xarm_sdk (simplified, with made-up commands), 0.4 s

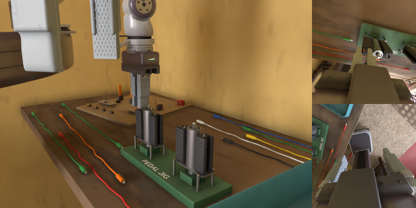R 331 -113 288, 0 0 -100, 0 -100 0, 94. L 244 281 138, -1 0 -100, 80 -60 0, 14. Base. Camera 470 -338 304, -28 93 -25, 96 29 -1
right.set_servo_cartesian([330.8, -112.9, 287.8, 179.9, 0.1, 0.0])
right.set_gripper_position(850)
left.set_servo_cartesian([244.1, 280.7, 137.7, -179.7, 0.3, 52.8])
left.set_gripper_position(125)
base.move(0.0, 0.0, 0.0)

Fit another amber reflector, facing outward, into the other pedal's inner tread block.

right.set_servo_cartesian([331.1, -113.3, 287.8, 180.0, 0.1, 0.0])
left.set_servo_cartesian([246.0, 323.5, 169.2, -179.9, 0.3, 53.5])
left.set_gripper_position(179)
